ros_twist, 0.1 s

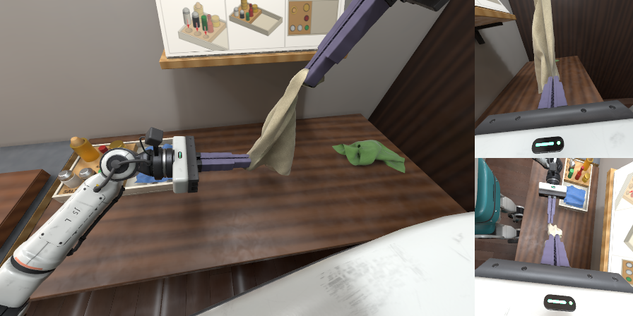R 380 -235 1180, 16 42 -89, 98 -17 10, 2. L 399 -131 978, -8 -97 -24, -100 9 0, 3. Base. Head -19 49. Camera 144 -25 1303, 62 -21 -75, -32 -95 0

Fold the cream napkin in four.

right_twist: {linear: {x: 0.000, y: 0.000, z: 0.000}, angular: {x: 0.00, y: 0.00, z: 0.00}}
right_gripper: {position: 0.000}
left_twist: {linear: {x: 0.000, y: 0.000, z: 0.000}, angular: {x: 0.00, y: 0.00, z: 0.00}}
left_gripper: {position: 0.002}
cmd_vel: {linear: {x: 0.000, y: 0.000}, angular: {z: 0.00}}
head: {pan: 0.00, tilt: 0.00}
